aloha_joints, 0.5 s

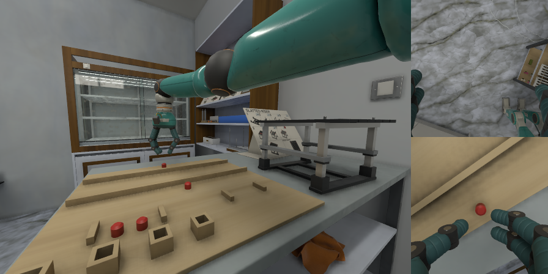R joints 99 44 -57 25 78 -94 -40, 672 -354 77, 2 2 -100, 75 66 3, 26, tips 0 -22 146, 12 21 146, -12 21 147. L joints 147 22 105 74 67 95 -155, 510 465 354, 26 0 -97, -1 -100 0, 126, tips 0 75 145, 12 -74 147, -12 -74 147. Torso joints 442. Base. Head -46 6. Camera 169 -66 185, 69 -71 -10, -72 -70 0
[2.569, 0.392, 1.838, 1.289, 1.167, 1.651, -2.705, 1.00, 0.000, 0.075, 0.145, 0.012, -0.074, 0.147, -0.012, -0.074, 0.147, 1.728, 0.770, -0.995, 0.431, 1.363, -1.639, -0.696, 0.20, 0.000, -0.022, 0.146, 0.012, 0.021, 0.146, -0.012, 0.021, 0.147, 0.442, 0.000, 0.000, 0.000, -0.800, 0.100]

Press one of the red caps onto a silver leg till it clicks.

[2.569, 0.392, 1.838, 1.288, 1.167, 1.651, -2.705, 1.00, 0.000, 0.075, 0.145, 0.012, -0.074, 0.147, -0.012, -0.074, 0.147, 1.708, 0.761, -0.991, 0.430, 1.357, -1.613, -0.697, 0.20, 0.000, -0.021, 0.145, 0.012, 0.021, 0.146, -0.012, 0.021, 0.146, 0.442, 0.000, 0.000, 0.000, -0.800, 0.102]
